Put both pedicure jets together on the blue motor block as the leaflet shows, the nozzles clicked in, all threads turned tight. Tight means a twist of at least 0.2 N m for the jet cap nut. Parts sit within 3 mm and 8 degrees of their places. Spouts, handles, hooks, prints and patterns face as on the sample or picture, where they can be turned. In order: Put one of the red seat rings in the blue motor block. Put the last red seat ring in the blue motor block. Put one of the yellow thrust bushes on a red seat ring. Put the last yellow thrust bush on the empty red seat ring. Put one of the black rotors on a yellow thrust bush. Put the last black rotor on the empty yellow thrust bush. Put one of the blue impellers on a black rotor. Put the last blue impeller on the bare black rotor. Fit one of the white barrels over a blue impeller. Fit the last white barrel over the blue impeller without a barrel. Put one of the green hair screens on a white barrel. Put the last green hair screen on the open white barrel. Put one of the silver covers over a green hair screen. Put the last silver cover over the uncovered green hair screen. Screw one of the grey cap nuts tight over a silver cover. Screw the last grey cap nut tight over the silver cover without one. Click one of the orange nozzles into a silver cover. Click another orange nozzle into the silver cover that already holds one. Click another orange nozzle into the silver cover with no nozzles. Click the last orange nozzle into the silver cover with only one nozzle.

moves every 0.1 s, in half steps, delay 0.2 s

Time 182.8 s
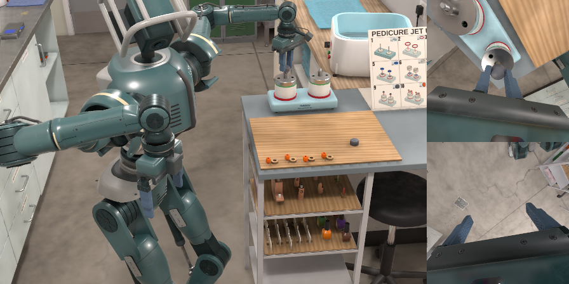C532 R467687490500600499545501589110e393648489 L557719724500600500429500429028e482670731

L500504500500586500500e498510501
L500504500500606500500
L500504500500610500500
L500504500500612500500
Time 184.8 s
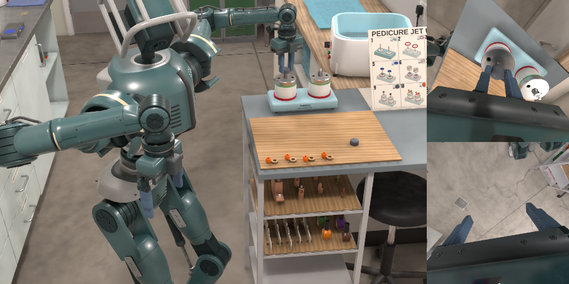C532 R467687490500600499545501589110e393648489 L557720724500600500596500529028e483673731

L500502500500612500500
L500502500500610500500
L500502500500610500500e500502500
L500502500500610500500
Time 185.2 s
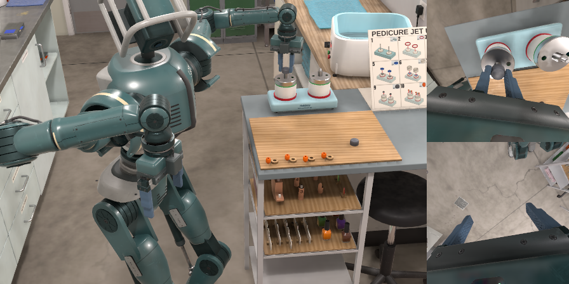C532 R467687490500600499545501589110e393648489 L557720724500600500587500450028e483673731

L500502500500602500500
L500502500500566500500
L500502500500526500500
hold
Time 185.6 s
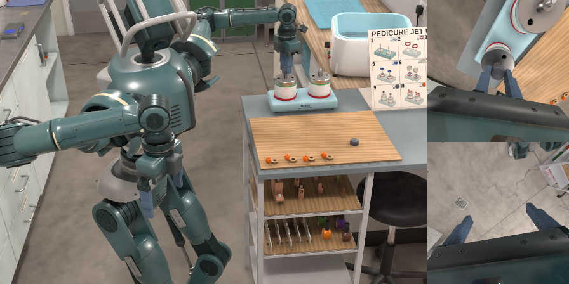C532 R467687490500600499545501589110e393648489 L557721724500600500529500404028e483673731

hold
L500502500500498500510
L500502500500498500508
hold
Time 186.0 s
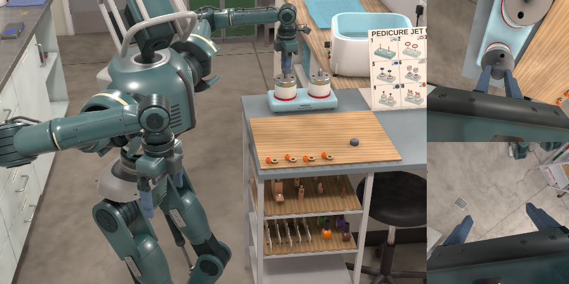C532 R467687490500600499545501589110e393648489 L557721724500600500525500403028e483673731

hold
L500500500500492500500e498510501
L500500500500454500500
L500500500500412500500
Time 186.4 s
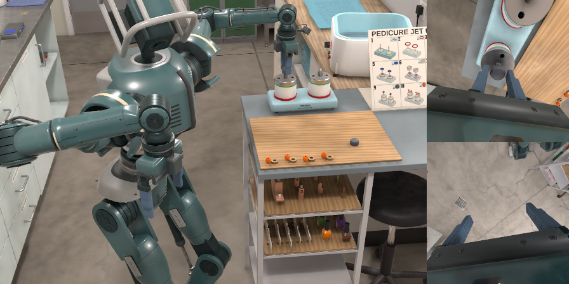C532 R467687490500600499545501589110e393648489 L557721724500600500526500403036e482674731

L500500500500392500500
L500500500500386500500e496500500
L500500500500386500500
L500500500500386500500
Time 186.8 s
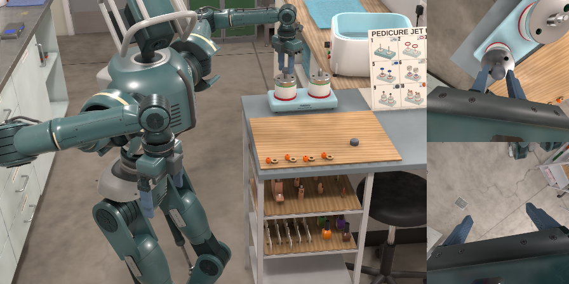C532 R467687490500600499545501589110e393648489 L557721724500600500577500437036e482674731

L500500500500386500500e500498500
L500500500500386500500
L500500500500386500500
L500500500500386500500e500500500
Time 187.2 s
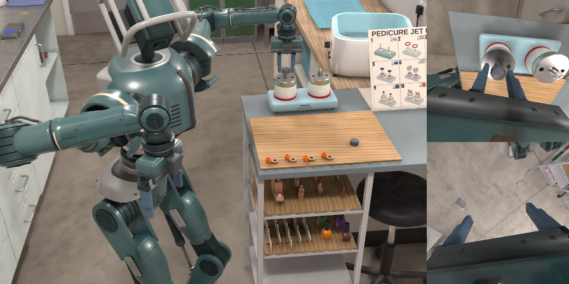C532 R467687490500600499545501589110e393648489 L557721724500600500599500515036e482673731

L500500500500386500500
L500500500500386500500
L500500500500386500500e500498500
L500500500500386500500
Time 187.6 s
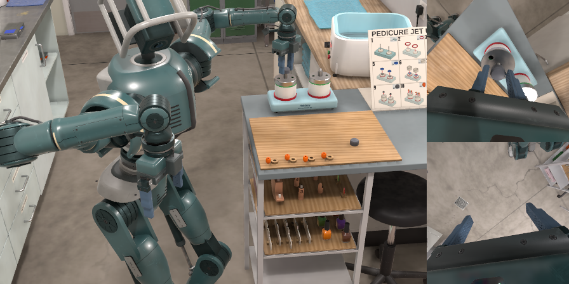C532 R467687490500600499545501589110e393648489 L557721724500600500555500583036e482672731

L500500500500386500500
L500500500500388500500e500498500
L500500500500386500500
L500500500500386500500e500500500
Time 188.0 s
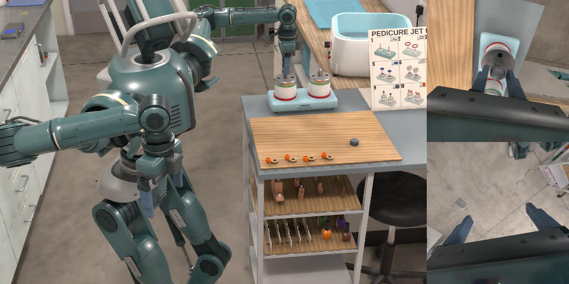C532 R467687490500600499545501589110e393648489 L557721724500600500475500597036e482672731

L500500500500386500500
L500500500500386500500e498504501
L500500500500386500500
L500500500500386500500
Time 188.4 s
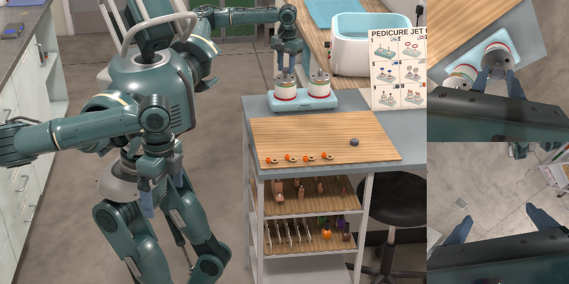C532 R467687490500600499545501589110e393648489 L557721724500600500417500556036e483672731

L500502500500386500500
L500500500502386499500e497498499
L500500500502386499500
L500500500500394500500
